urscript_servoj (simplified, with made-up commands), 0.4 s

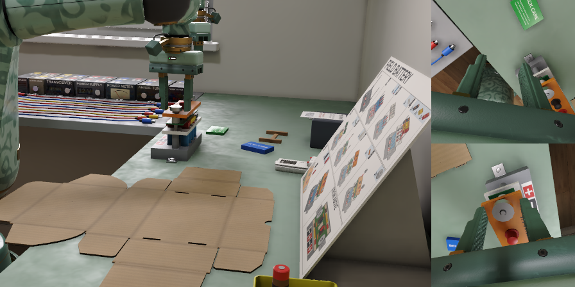R joints 112 15 -97 94 -114 102 -10, 499 -20 126, 1 0 -100, -83 55 -1, 44. L joints 128 33 -118 79 143 -97 83, 601 231 179, 0 -1 -100, 26 -97 1, 44. Torso joints 219. Base. Camera 240 -1140 352, 29 92 -26, 96 -29 3
right: servoj([1.9579, 0.2618, -1.6995, 1.6429, -1.9931, 1.7784, -0.1737])
right: rq_move(153)
left: servoj([2.2399, 0.5810, -2.0570, 1.3755, 2.4921, -1.6938, 1.4526])
left: rq_move(153)
set_torso([0.219])
set_base([0.000, 0.000, 0.0000])

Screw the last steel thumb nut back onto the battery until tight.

right: servoj([2.0092, 0.2528, -1.7630, 1.6355, -1.9075, 1.7093, -1.0490])
left: servoj([2.2420, 0.5812, -2.0568, 1.3759, 2.4934, -1.6952, 1.4535])
set_base([0.000, 0.000, 0.0003])
